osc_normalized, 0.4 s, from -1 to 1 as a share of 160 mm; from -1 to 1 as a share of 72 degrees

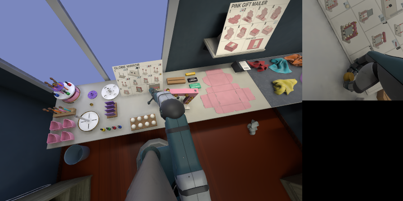R 48 661 19, 20 6 -98, -28 96 0, 23, tips 15 25 125, 24 63 126, 6 63 126. Base. Head 80 67. Camera -50 231 913, 7 38 -92, 99 -17 0

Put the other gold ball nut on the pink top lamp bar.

[0.000, 0.001, 0.110, 0.000, 0.000, 0.000, 0.88, 0.001, 0.056, -0.015, -0.004, -0.027, -0.007, 0.000, -0.021, -0.011, 0.000, 0.000, 0.000, 0.000, 0.000]
